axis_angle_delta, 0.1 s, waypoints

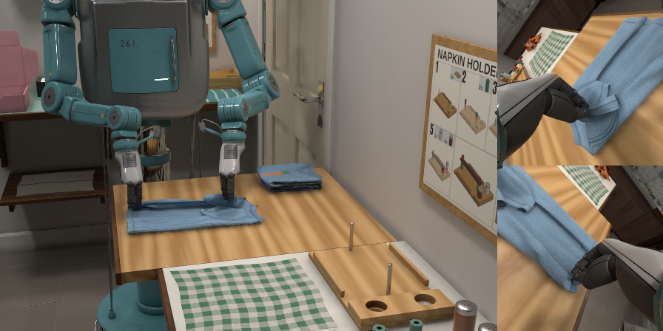R 453 -25 32, -19 -2 -98, 98 8 -19, 0, tips 15 45 122, 21 52 125, 4 52 124. L 472 218 50, -19 2 -98, -98 10 19, 0, tips 15 -39 125, 21 -52 126, 6 -51 125. Base. Camera 2045 106 684, -94 10 -33, 11 99 -1

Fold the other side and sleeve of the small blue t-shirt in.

right position: 0.0 0.0 0.1; rotation: -0.19 -0.98 -0.01 0.2; thumb: 0.4 2.6 -1.4; index: -0.2 -2.0 -1.0; middle: 0.1 -0.9 -0.4
left position: 0.1 0.0 -0.1; rotation: -0.43 -0.27 0.86 0.6; thumb: 0.5 -3.7 -2.0; index: -0.2 2.5 -1.3; middle: -0.1 1.1 -0.6
base: 0.0 0.0 0.0
